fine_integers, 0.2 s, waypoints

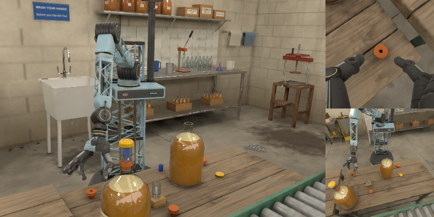R 815 -371 789, 48 -23 -85, -44 -90 -1, 68, tips 0 -47 176, 30 125 157, 0 44 178, -30 124 157. Camera 2020 -551 1428, -89 37 -26, 38 93 4
81513,-37056,78855,28344,-6675,8164,6765,0,-4723,17563,3034,12465,15659,0,4372,17762,-3034,12433,15703

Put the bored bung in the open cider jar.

82226,-37560,78237,28337,-6669,8167,6627,0,-4626,17556,3034,12472,15650,0,4272,17762,-3034,12476,15765
